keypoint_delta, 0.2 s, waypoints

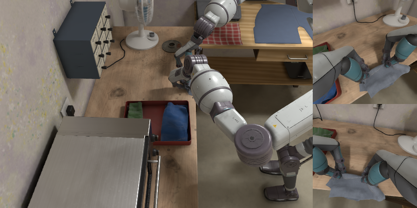R 115 997 1143, 11 91 -40, -93 24 29, 0, tips 20 47 154, 27 65 155, 6 61 154. L 101 995 1043, 32 91 28, 94 -25 -24, 0, tips 23 -47 154, 34 -63 155, 6 -59 154. Base. Camera 1855, -3 74 67, 100 4 0

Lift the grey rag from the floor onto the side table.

R501502500t504527490i501482493m501493497 L501503500t500486494i496507497m500497499
